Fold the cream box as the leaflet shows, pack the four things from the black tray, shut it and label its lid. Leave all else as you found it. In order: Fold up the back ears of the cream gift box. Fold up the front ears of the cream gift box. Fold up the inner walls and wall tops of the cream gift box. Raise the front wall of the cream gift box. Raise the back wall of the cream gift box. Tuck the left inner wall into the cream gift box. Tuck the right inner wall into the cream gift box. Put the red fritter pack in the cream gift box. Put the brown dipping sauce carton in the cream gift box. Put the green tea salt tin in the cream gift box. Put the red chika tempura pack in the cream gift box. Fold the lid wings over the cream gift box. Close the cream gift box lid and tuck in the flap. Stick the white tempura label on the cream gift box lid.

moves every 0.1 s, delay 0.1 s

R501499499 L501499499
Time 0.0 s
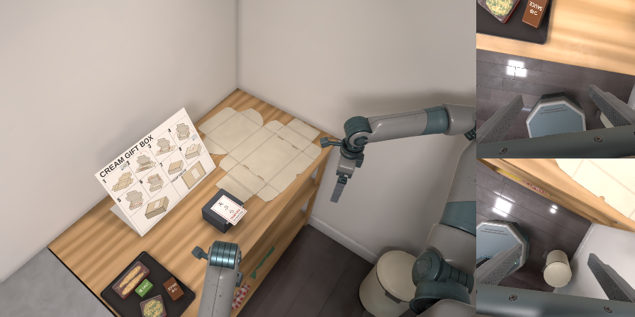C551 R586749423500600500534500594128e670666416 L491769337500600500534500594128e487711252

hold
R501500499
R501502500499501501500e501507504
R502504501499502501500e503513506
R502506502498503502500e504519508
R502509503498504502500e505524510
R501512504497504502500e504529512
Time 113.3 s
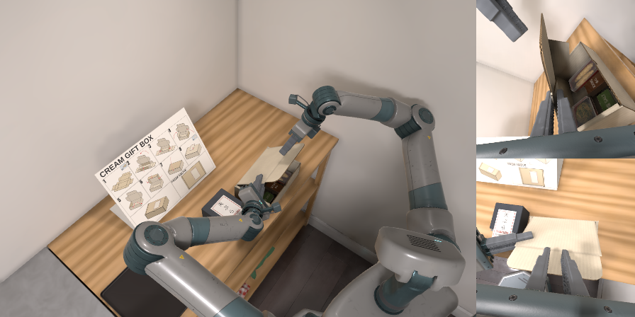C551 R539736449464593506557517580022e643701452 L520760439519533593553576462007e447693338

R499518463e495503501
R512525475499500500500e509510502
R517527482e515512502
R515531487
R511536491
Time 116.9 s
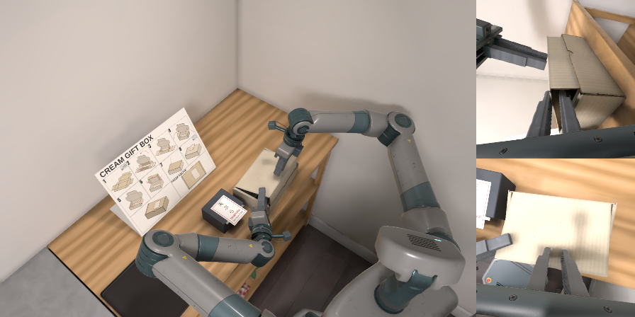C551 R538766451482598499554511584022e634712455 L522770430507515599525595483014e445720344

R504522496 L480491494490490497500
R505527496 L478488506486486497500
R504525497 L477488509484485496500
R503520498 L476487509484485496500
R502515498 L478488507485486496500e512457502
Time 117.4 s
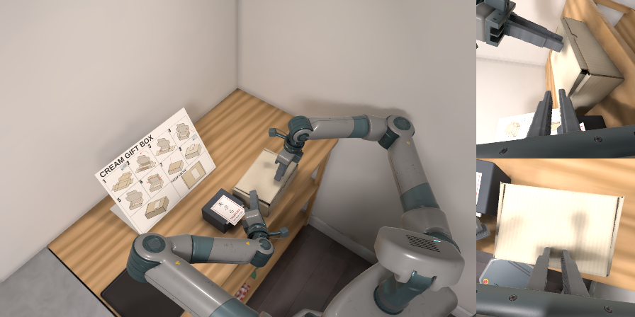C551 R539774450483598499554510584022e635717455 L512767427495529595532591474014e443710340

R501510498 L485491504489490497500
R501503499 L493496501494494499500
R501491501 L498501494496494500500
R502478504 L500503489495493501500
R502466507500498500500e498481498 L501503484494491502500
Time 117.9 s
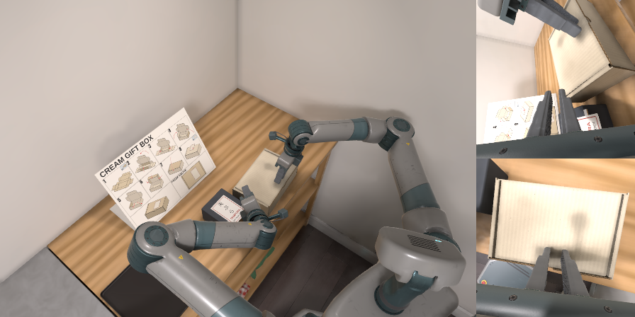C551 R539777450483598499554510584022e636719455 L506764428483544588540585466014e447698342

R501462510501494500500 L502502482493490502500
R498472515502484499500 L501503481493490502500
R494483520504474498500 L501503482493490502500
R491493524505468497500 L501505482492490502500e517490517
R491496526505465497500 L501504482492490502500e520488517
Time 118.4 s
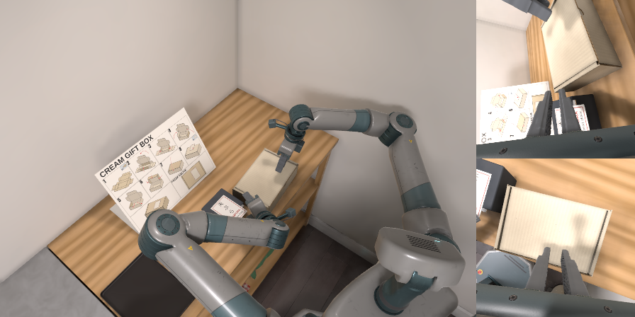C551 R539765455484599498540508591022e634712455 L507766421470551580543582464014e454694348

R492496526506464498500 L502503481492490502500e522482516
R492496526506464498500 L502503480493490502500e522484515
R492496526506464498500 L502503480493490502500
R491497526506464497500 L501504481493490502500
R491497526506464497500 L501504481493490502500
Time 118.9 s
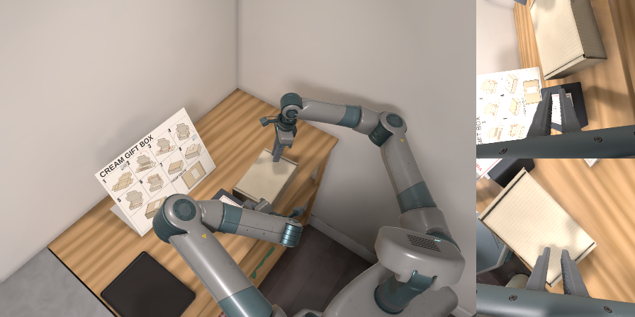C551 R535764467489599498487501599022e625712454 L508768414457559569547579461014e463688355

R491496526506464498500 L501504481492490502500
R491496526506464498500 L502503481492490502500
R492496526506464498500e477495496 L502502480492490502500e519489510
R491496526506464497500 L502503480493491502500e520487509
R492496525506466498500 L501502481493491502500e521484507
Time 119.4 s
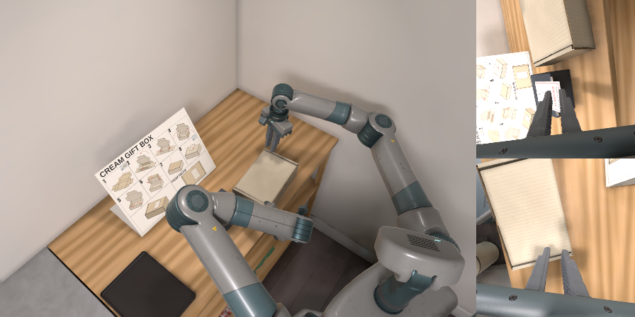C551 R531763479493600500438495578022e616711453 L508770406446565554550576459014e471686361

R494497517504476498500 L501502486495493501500e514489505
hold
R499499502502496500500
hold
hold
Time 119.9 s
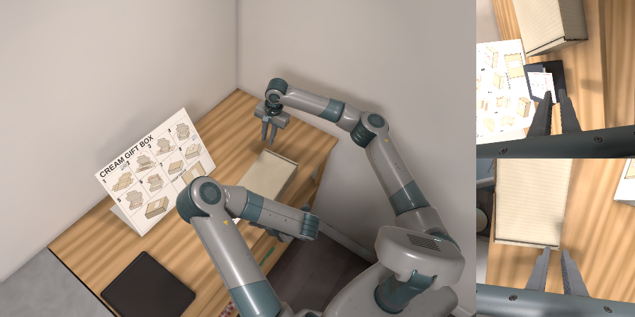C551 R529762486495600503416494554022e610710452 L509771401441567545553574459014e477681363

R500499498500500500500 L492504506504501505522
L484509512508501510500e517507513
L480513516511501513500e526504518
L480512516511501513500e525506518
L483510513508500510500e516510514
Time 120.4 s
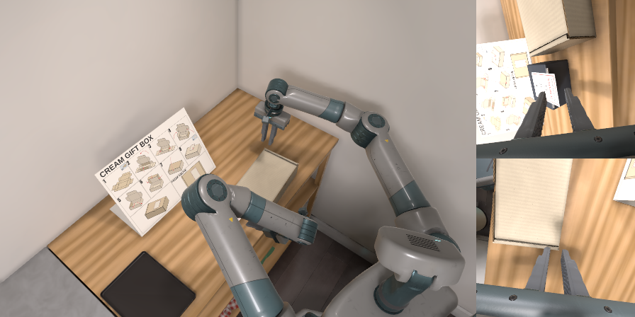C551 R529762486494600504416493554022e610710452 L504773405436558550545582464036e482682367

L485508510505500507500
L490505505
hold
L499500500501500500500
hold
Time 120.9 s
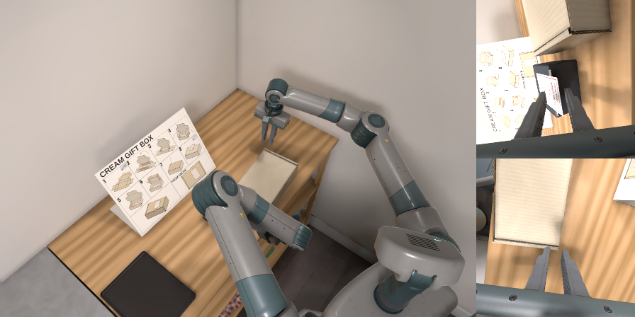C551 R529762486494600504416493554022e610710452 L499777409430547554537588470036e486686371

hold
R500499498501488500500 L500499499500500500464
R500499497502475499500 L500498498
R500499496502466499500 L499492499
R499499496502463498500 L497487501
R498500497502463498500 L496481502
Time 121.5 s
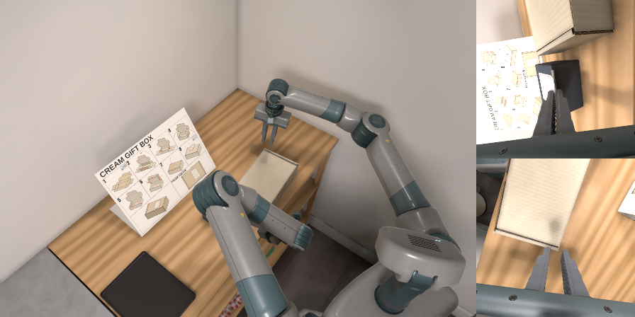C551 R529762486494600504406493533022e611710452 L499775409430546555536589472002e486685371

R498499496502463499500 L493471504
R499497495503463499500e498500500 L489460507
R500497495503463499500e498498500 L489455509
R500498496503463499500e497498500 L499453513
R499499496502463499500 L513457517500499500500
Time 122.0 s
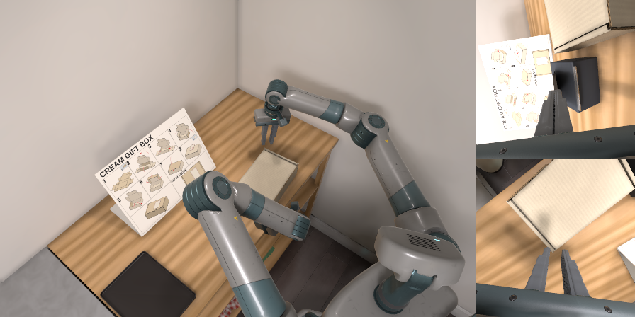C551 R528762485494600504402495483022e611711452 L496765411430547554537588471000e482674362

R500500496502463498500 L527470527500498500500e526485504
R500499496502463498500 L537485536e537498520
R500499497502463499500 L542496543501497500500e543509529
R500499497502465499500 L543501545501497500500e544515531
R500499497501476499500 L543501545501497500500
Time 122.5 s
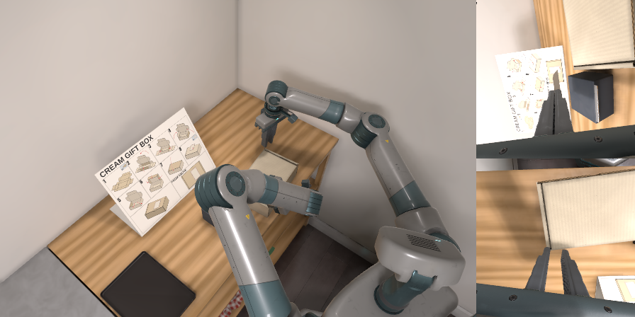C551 R528762483494600504430499429022e611710452 L506751425429547552538588472000e492667364

L543501545501498500500
L543501544500498500500
L542502544500498500500
L540507542501498500500e546526523
L536511538501498500500e543527520
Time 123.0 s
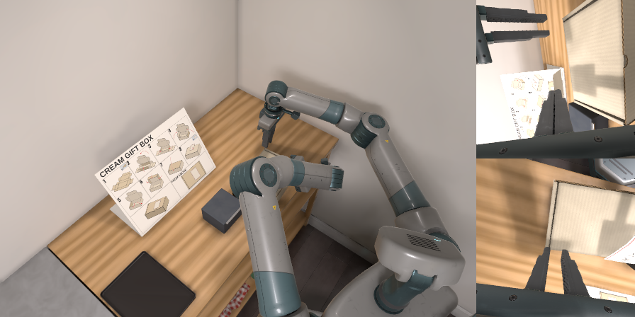C551 R528762483494600503446500416022e611711452 L525752445426547548539588473000e512676376

L524510525
hold
L502501502
hold
hold
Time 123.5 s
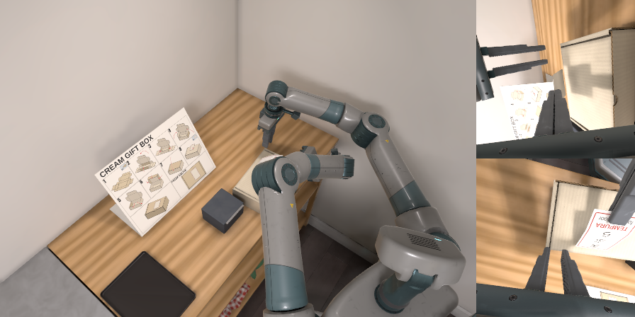C551 R528762483494600503446500416022e611711452 L534756456425547547540588475000e524683381

R489505483 L501510498
R478511467 L502521497e498522509
R471518458 L505528494e496531512
R473521460 L508527492e498530511
R481525470 L510525492e503525509
